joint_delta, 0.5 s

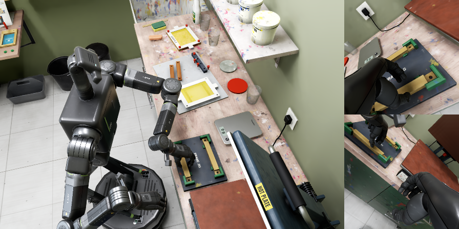R joints -11 52 38 135 76 -94 -1, 299 -362 142, 0 0 -100, 91 42 0, 39, tips 15 20 124, 21 74 125, 4 74 125, -12 74 122, -27 76 109. L joints 78 -3 -93 95 41 -101 117, 420 -116 62, 6 -9 -99, -94 -34 -2, 30, tips 15 -24 125, 24 -69 125, 7 -69 125, -10 -41 59, -22 -40 54. Torso joints 362. Base. Camera 492 -830 1383, -10 61 -79, 99 10 -5

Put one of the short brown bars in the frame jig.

R500500500500500500500501t500500500i500501500m500500500r500500500l500500500 L506494509491516490487499t500500500i500499500m500500500r500500506l501501506 B500500500
